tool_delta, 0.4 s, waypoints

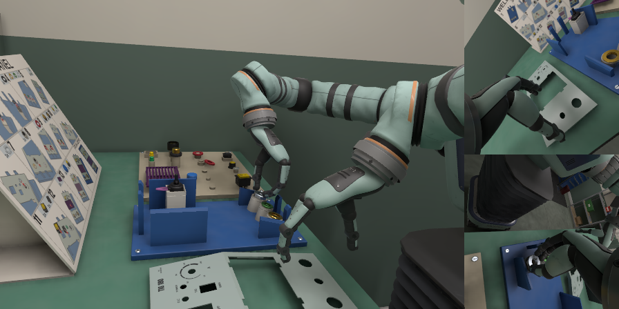R 76 250 608, -26 96 -6, 70 14 -70, 16, tips 13 25 105, 20 54 105, 6 53 105. L 128 235 386, 0 100 0, 97 0 24, 81, tips 13 9 103, 18 -88 104, 3 -89 105. Base. Camera 294, 2 29 96, 100 -7 0

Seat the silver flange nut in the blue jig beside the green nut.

R500499502500500500501t500500500i500500500m500500500 L500500500t500500500i500500500m500500500
